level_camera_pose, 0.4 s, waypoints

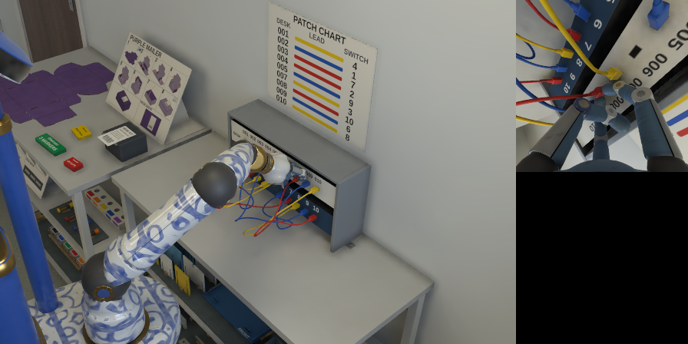R 114 1094 1460, 61 64 47, 47 -76 44, 19, tips 0 28 100, 11 3 143, -12 4 143. Base. Camera 1291, 0 59 80, 100 0 0
R529774615561564547547424544019t500500500i500500500m500500500 B500500500

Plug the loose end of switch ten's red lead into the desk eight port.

R528774615560565546547424544038t500500501i512508500m489507500
